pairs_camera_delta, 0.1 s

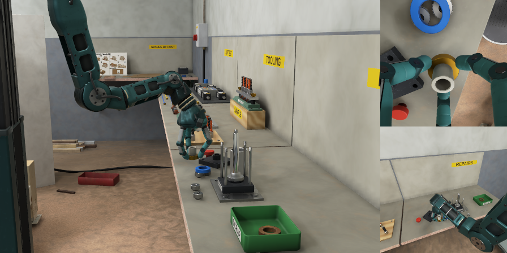R 7 89 1463, 1 98 20, -97 -4 25, 36, tips 0 -27 152, 23 13 152, -22 13 152. Base. Camera 433, -1 -98 -20

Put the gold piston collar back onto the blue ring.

position x=+16 y=-6 z=-30 rotation rx=-0.1 ry=+0.0 rz=+0.0 grip=-14 thumb thumb_x=+0 thumb_y=+11 thumb_z=-4 index index_x=-14 index_y=-9 index_z=-6 middle middle_x=+14 middle_y=-8 middle_z=-6 | base forward=+0 left=+0 turn_left=+0.0
